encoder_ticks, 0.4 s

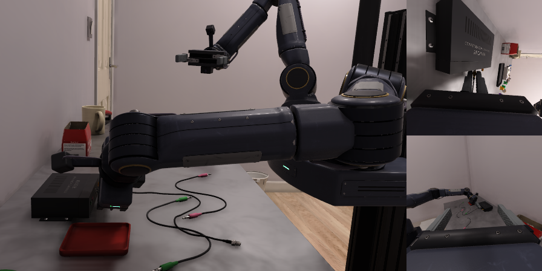R joints 26 8 6 129 78 70 38, 397 -120 1074, 40 91 -7, 92 -40 1, 110. L joints 57 79 74 63 143 -67 -3, 608 278 824, 25 -79 -56, 0 -58 81, 8. Torso joints 469. Camera 537 958 1058, -15 -97 -18, -99 14 6
2342,2139,2115,3510,2931,2840,2478,110,2693,2941,2891,2761,3676,1289,2018,8,469

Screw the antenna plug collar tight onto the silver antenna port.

2341,2140,2115,3510,2931,2840,2478,110,2683,2906,2866,2793,3642,1319,2046,0,469
